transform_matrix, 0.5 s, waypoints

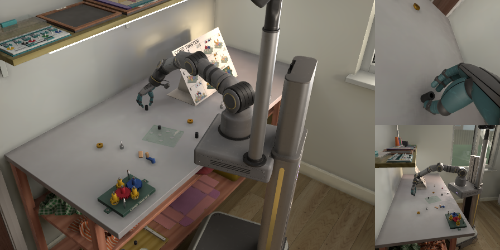R 591 -205 33, 0 0 -100, 76 65 0, 27, tips 13 19 105, 20 59 105, 6 60 105. Base. Camera -271 1338 1110, 31 -76 -57, -92 -38 0
matrix: -0.651 0.759 -0.002 0.591 0.759 0.651 0.000 -0.205 0.001 -0.001 -1.000 0.033; gripper: 0.027; thumb: 0.013 0.019 0.105; index: 0.020 0.059 0.105; middle: 0.006 0.060 0.105
base: 0.000 0.000 0.000

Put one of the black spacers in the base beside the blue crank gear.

matrix: -0.651 0.759 0.003 0.591 0.759 0.651 -0.002 -0.205 -0.004 0.001 -1.000 0.019; middle: 0.006 0.059 0.105
base: 0.000 0.000 0.001
